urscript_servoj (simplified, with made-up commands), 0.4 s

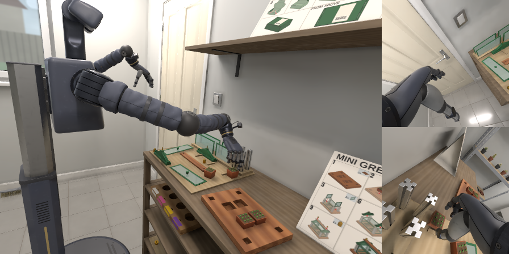R joints 68 31 -70 54 37 -102 116, 640 -392 78, 0 0 -100, -14 -99 0, 37, tips 15 11 124, 15 82 126, 6 44 74, -10 40 66, -22 39 59. L joints 103 66 -69 125 82 -94 56, 456 259 388, 0 0 -100, -100 0 0, 96, tips 15 12 123, 21 -106 124, 4 -106 125, -13 -107 122, -28 -104 102. Torso joints 771. Base. Camera -79 -930 484, 60 75 -26, 79 -61 8
right: servoj([1.1782, 0.5369, -1.2176, 0.9398, 0.6475, -1.7881, 2.0280])
right: rq_move(158)
right: set_thumb([0.015, 0.011, 0.124])
right: set_index([0.015, 0.082, 0.126])
right: set_middle([0.006, 0.044, 0.074])
right: set_ring([-0.010, 0.040, 0.066])
right: set_little([-0.022, 0.039, 0.059])
left: servoj([1.8026, 1.1592, -1.2051, 2.1741, 1.4284, -1.6489, 0.9797])
left: rq_move(0)
left: set_thumb([0.015, 0.012, 0.123])
left: set_index([0.021, -0.106, 0.124])
left: set_middle([0.004, -0.106, 0.125])
left: set_ring([-0.013, -0.107, 0.122])
left: set_little([-0.028, -0.104, 0.102])
set_torso([0.771])
set_base([0.000, 0.000, 0.0000])

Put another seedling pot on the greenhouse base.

right: servoj([1.1398, 0.5054, -1.2201, 0.8733, 0.6258, -1.7187, 2.0266])
right: set_index([0.015, 0.083, 0.125])
right: set_little([-0.021, 0.039, 0.059])
set_base([0.000, 0.000, -0.0004])
